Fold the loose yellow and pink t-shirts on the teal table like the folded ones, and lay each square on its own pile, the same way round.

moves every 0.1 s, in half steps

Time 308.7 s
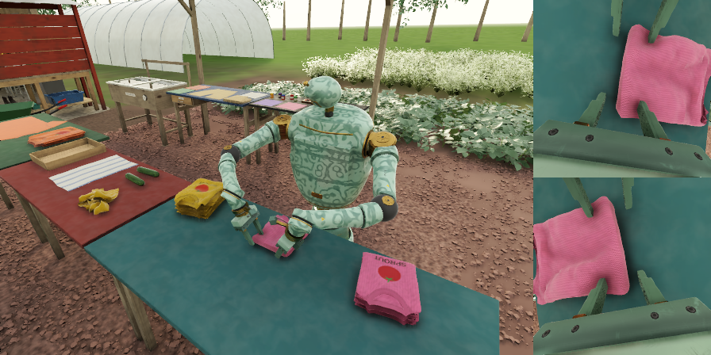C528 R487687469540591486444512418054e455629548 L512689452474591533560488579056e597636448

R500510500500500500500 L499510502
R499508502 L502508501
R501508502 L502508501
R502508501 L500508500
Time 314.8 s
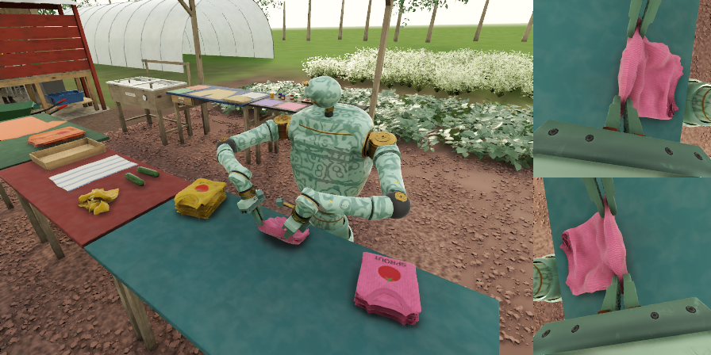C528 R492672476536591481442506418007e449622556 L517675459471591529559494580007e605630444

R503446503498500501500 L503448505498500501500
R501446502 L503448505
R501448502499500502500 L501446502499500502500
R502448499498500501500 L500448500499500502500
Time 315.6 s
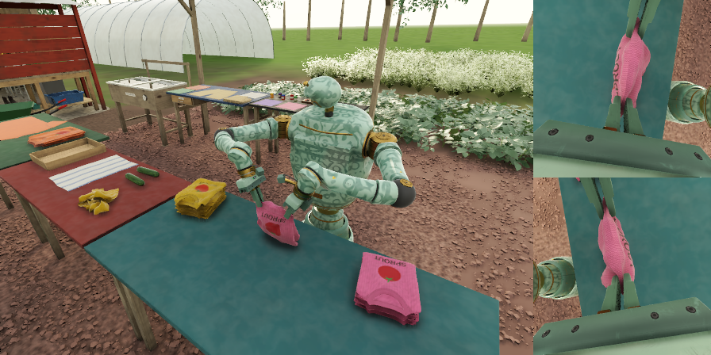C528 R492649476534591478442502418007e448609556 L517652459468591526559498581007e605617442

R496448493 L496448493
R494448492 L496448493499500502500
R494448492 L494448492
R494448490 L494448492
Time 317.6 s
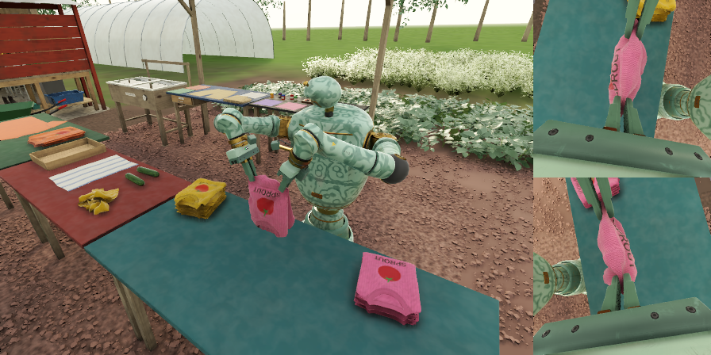C528 R487618468534591477442501419007e454591548 L511621451467591525559499581007e596597444

hold
hold
hold
hold
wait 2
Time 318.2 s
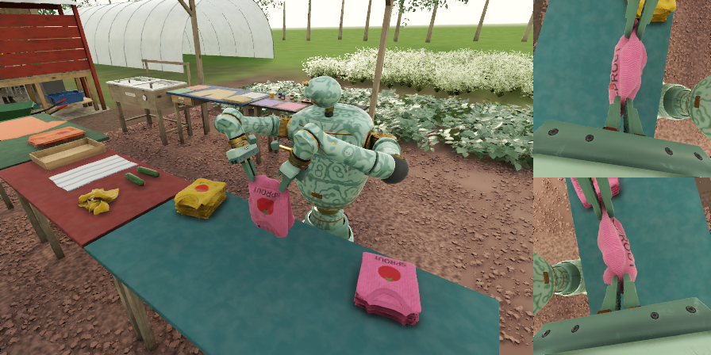C528 R487618468534591477442501419007e454591548 L511621451467591525559499581007e596597444

B500504502
B501512505
B502523510
B502534514
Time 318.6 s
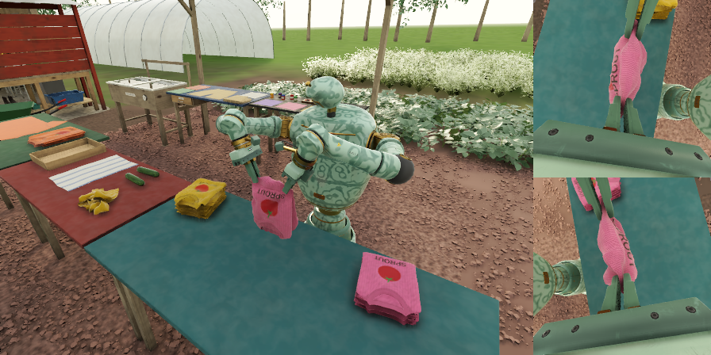C528 R492618464534591477443501418007e459591543 L516621447467591524558499582007e602597441

B503543518
R504498499499500502500 B503551522
B503557525
B503561526
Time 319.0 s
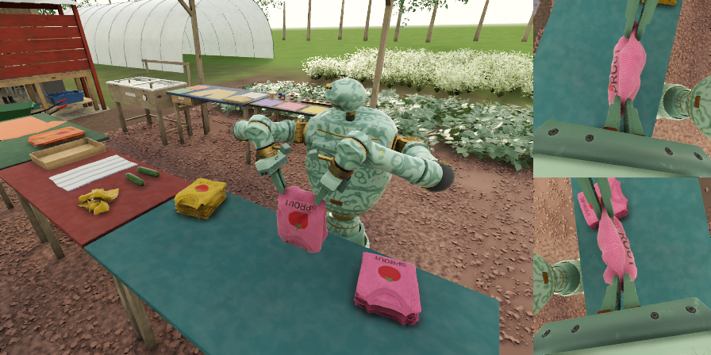C528 R516618445535591479448500414007e478591522 L542621430466591522552499585007e627597430

R504498501 B503563527
B503563527
B504561527
B504558525
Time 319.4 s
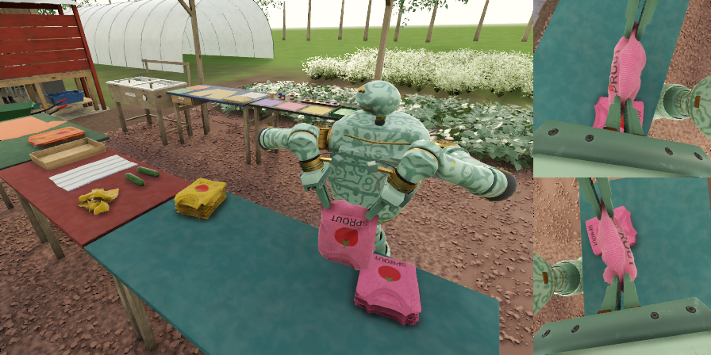C528 R549618423536591482455500410007e504591497 L575621410464591520545499589007e660597417

B503552522
B502545519
B502536516
B502526511
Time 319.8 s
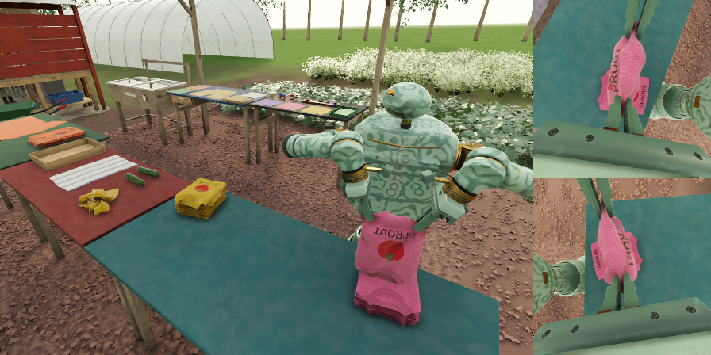C528 R574618409537591484461500408007e524591480 L601621398462591517540499592007e685597410

B501515506
hold
hold
hold
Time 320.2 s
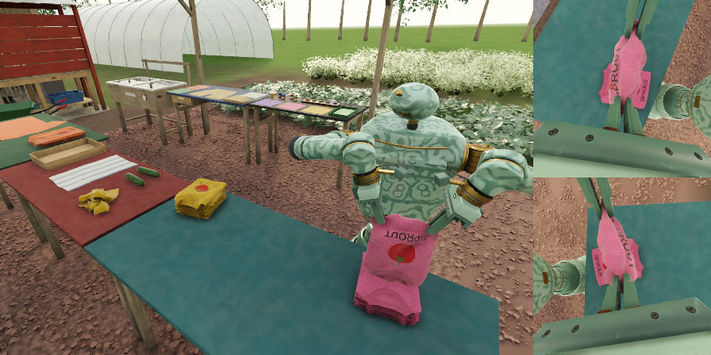C528 R578618407538591485462500408007e528591477 L605621396462591517539499592007e690597408

L502498501498498499500
hold
L501498502500500500500
hold
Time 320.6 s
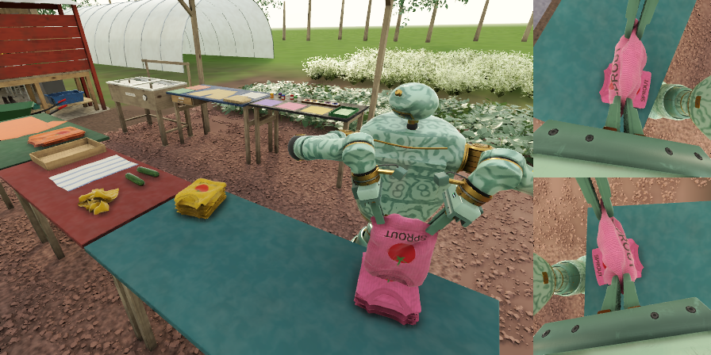C528 R578618407538591485462500408007e528591477 L606621396463591516538499592007e690597408

hold
L500500500
hold
L501498502
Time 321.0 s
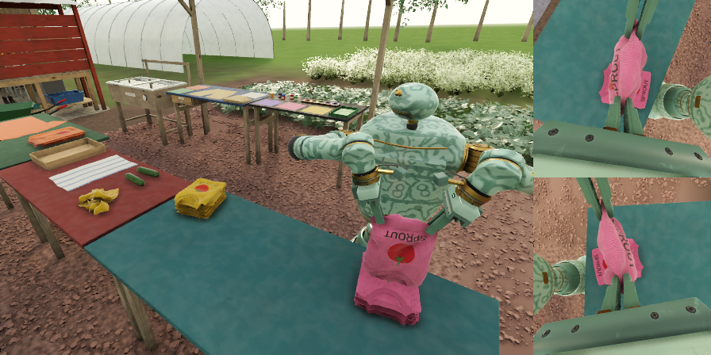C528 R578618407538591485462500408007e528591477 L605621396463591517539499592007e690597408

hold
hold
hold
hold
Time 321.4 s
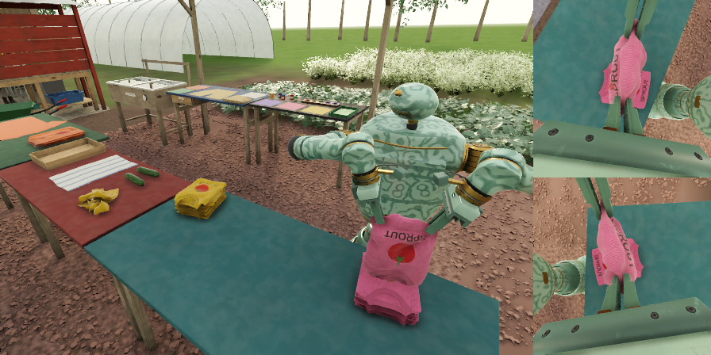C528 R578618407538591485462500408007e528591477 L606621396463591517539499592007e690597408

hold
hold
hold
hold
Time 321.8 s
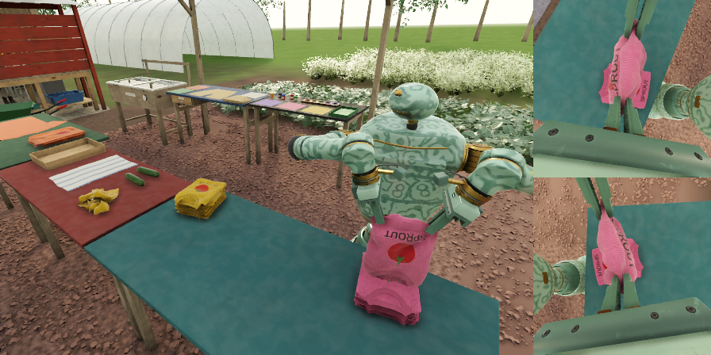C528 R578618407538591485462500408007e528591477 L606621396463591517539499592007e690597408

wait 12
L500498500
R499498496 L499498496
R497500489498500501500 L497498489498498501500
R493500481 L495500482496498501500
